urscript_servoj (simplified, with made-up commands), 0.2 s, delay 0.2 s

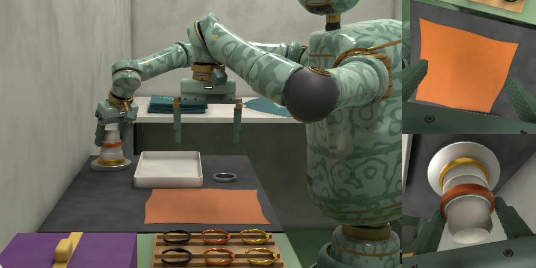R joints 112 11 -117 56 -120 90 -110, 702 -187 880, 27 -32 -91, 77 64 0, 68. L joints 97 61 -65 120 149 -138 21, 444 281 978, 0 0 -100, 100 -2 0, 110. Torso joints 223. Base. Camera 501 1477 1207, -4 -98 -18, -100 4 1
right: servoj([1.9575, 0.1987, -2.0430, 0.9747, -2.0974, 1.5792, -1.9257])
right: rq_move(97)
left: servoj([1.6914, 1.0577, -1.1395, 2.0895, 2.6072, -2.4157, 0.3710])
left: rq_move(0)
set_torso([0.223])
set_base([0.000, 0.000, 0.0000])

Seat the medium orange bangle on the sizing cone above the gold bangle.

right: servoj([1.9268, 0.1951, -2.0454, 0.9688, -2.1075, 1.5516, -1.9013])
right: rq_move(127)
set_base([0.000, 0.000, 0.0003])
